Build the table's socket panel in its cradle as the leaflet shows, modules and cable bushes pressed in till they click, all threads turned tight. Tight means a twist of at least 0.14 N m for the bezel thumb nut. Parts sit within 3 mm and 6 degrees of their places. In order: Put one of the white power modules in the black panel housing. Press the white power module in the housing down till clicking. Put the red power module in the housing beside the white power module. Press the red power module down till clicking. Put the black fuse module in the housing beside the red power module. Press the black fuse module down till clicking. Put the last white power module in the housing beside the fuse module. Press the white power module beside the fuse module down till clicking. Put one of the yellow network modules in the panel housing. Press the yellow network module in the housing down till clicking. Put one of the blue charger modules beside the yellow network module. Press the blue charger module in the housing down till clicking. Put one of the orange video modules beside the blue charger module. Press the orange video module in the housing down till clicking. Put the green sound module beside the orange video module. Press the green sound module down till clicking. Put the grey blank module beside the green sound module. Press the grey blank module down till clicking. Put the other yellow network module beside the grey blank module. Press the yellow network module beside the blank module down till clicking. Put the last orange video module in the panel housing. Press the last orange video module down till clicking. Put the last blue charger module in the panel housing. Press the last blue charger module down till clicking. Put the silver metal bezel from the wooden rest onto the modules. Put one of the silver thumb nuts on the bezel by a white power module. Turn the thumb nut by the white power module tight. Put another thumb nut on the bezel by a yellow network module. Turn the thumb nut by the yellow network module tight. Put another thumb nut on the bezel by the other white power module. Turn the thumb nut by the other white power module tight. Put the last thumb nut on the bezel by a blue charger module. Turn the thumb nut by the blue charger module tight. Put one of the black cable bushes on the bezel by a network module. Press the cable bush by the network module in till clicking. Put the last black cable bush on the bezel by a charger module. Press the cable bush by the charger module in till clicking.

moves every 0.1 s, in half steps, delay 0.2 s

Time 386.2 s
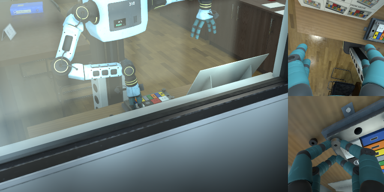C531 R485724612518598500502500600013t518485630i519514631m481505630r481495629e400662600 L575655683500600500419500442112t519566631i519434631m481434631r481566631e568617757

Rt501520490i498468480m500472480r500528480
Rt500507498i499488495m500490495r500510495
Rt500499500i500501500m500501500r500499500
Rt500497500i500503500m500503500r500497500
Rt500495500i500504500m500505500r500495500
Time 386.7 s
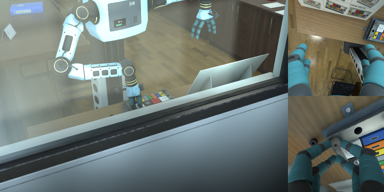C531 R485724611518598500503500600015t518484630i519516631m481506630r481494630e400662600 L576655683500600500419500442112t519566631i519434631m481434631r481566631e568617757

Rt501490500i500508499m500514500r500486500
Rt501493501m500514501r500486501
Rt501498501i500503500
R498496503i500502501r500494501
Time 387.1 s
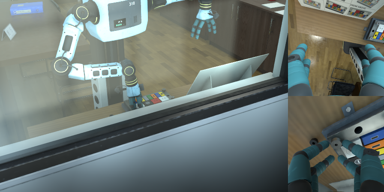C531 R485724611518598499504500600030t518476631i519522630m481517631r481483630e400662601 L576655683500600500419500442112t519566631i519434631m481434631r481566631e568617757

R498482503m500503500
R499464502r500498500
R497454500
R497454500
